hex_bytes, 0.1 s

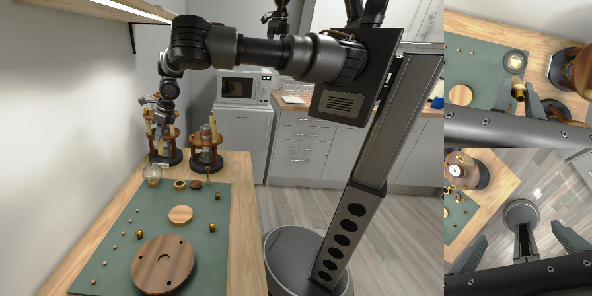R 241 35 995, 0 100 0, 61 0 79, 110. L -248 350 739, -30 95 2, 8 0 100, 22. Base. Camera 1361, 2 47 88, 100 -3 0

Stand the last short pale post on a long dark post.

80080080080080080000079E90079E80A80A834E49800800800
